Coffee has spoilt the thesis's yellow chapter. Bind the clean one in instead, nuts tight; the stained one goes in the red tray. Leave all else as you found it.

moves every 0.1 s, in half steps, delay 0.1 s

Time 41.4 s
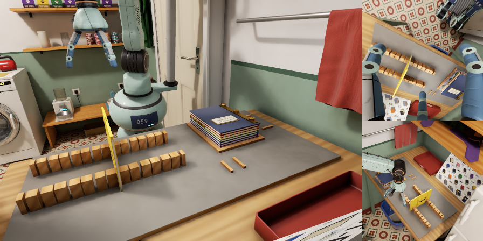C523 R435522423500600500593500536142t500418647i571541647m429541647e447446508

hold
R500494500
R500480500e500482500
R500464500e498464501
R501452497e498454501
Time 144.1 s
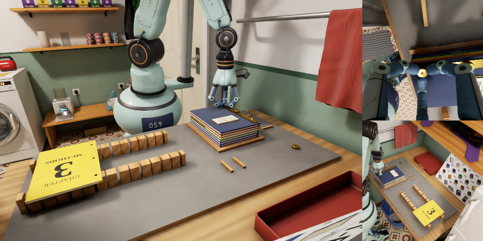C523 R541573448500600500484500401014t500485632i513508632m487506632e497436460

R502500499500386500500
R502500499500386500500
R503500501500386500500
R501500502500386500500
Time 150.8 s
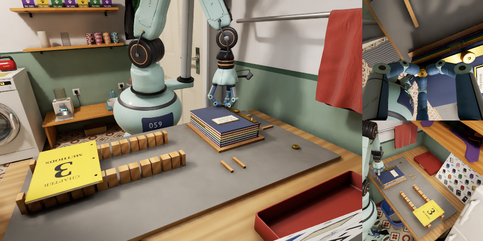C523 R541572448500600500461500408014t500485632i513507632m486507632e497436460

R500498500500382500500i490494493
R500500500500380500500
R500500500500382500500
R500498500500380500500
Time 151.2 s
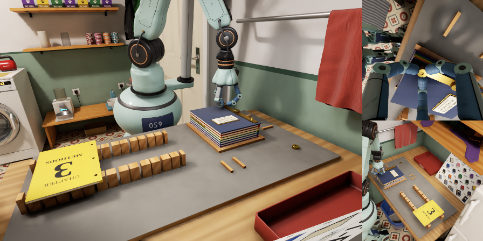C523 R541572448500600500547500411014t500485632i513507632m487507632e497436460

R500498500500382500500
R500500500500380500500
R500500500500380500500
R502500499500380500500
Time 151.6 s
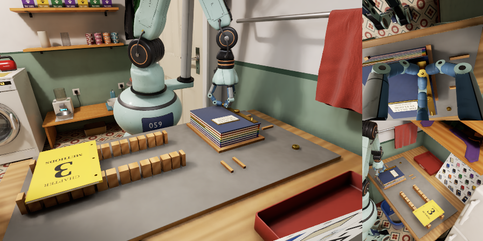C523 R541572448500600500598500481014t500485632i513507632m487507632e497436460

R502500499500384500500
R500498500500382500500
R500500500500382500500
R502500499500380500500
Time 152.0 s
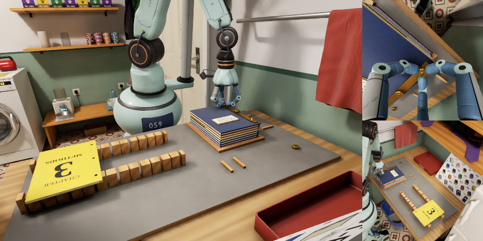C523 R541572448500600500577500564014t500485632i513507632m487507632e497436460

R502500499500382500500
R502500499500382500500
R502500499500380500500
R502500499499382498500
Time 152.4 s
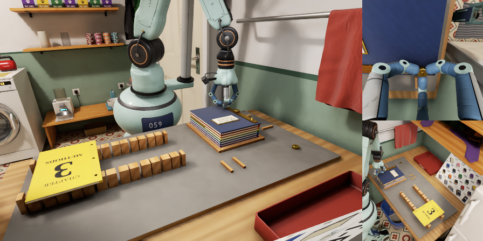C523 R541572448499600500497500600014t500485632i513507632m487508632e497436460

R502500499499380498500
R502500499500382500500
R502500499500410500500
R502500499500454500500
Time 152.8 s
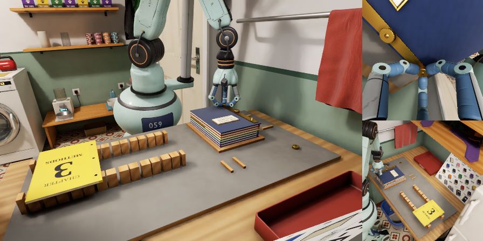C523 R541572448500600500421500561014t500485632i513507632m487508632e497436460

hold
hold
Rt500505496i492495494m508495495
R502498499499498498500t500502499i497498499m503498499
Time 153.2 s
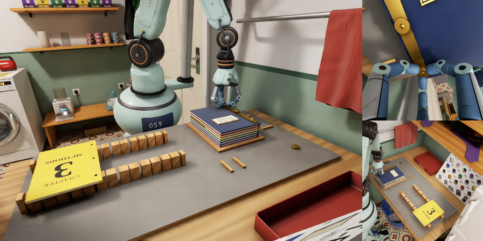C523 R541572448500600500410500544014t500485632i513507632m487508632e497436460

R502498499500506500500t500499500i501500500m499500500
R500498500500548500500t500497500i503501500m498502500
R500500500500594500500t500496500i503502499m497502499
R500500500500616500500
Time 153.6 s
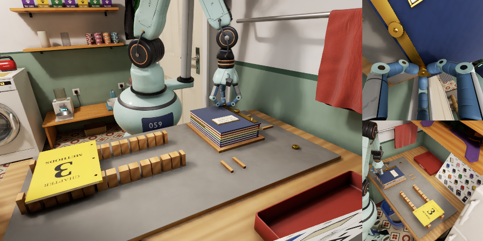C523 R541572448500600500423500564019t500483632i516508633m485509633e497436460

R500500500500618500500
R500500500500620500500t500499500i501501500
R500500500501618502500m499500500
R500500500501620502500
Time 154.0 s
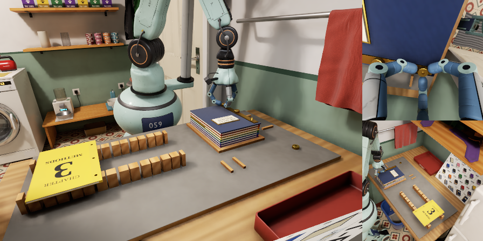C523 R541572448500600500501500600023t500480632i517510632m483510632e497436460

R500500500500620500500i501500501
R500500500500618500500m499500501
R500500500500618500500t500499501
R500500500500618500500
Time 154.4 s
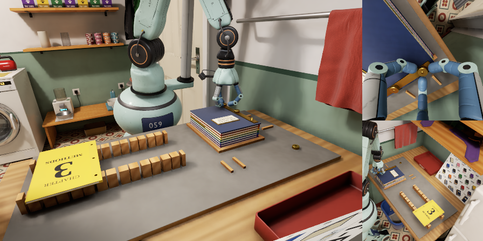C523 R542572448500600500579500561025t500480632i518510633m482510632e497436460

R498500501500618500500
R500500500502620499500
R500500500502618499500
R500500500500618500500
